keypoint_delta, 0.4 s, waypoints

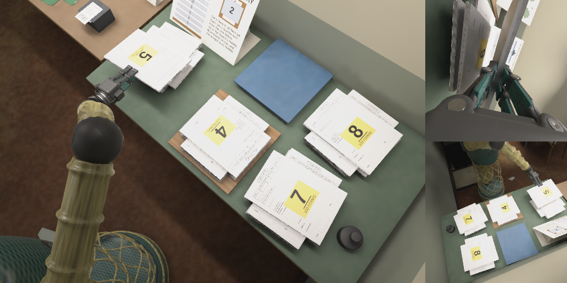R -398 1018 690, 57 15 81, 9 -99 12, 11. Base. Camera 1160, -6 93 35, 100 7 0

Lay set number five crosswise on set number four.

R657474396423488537419509536 B500500500
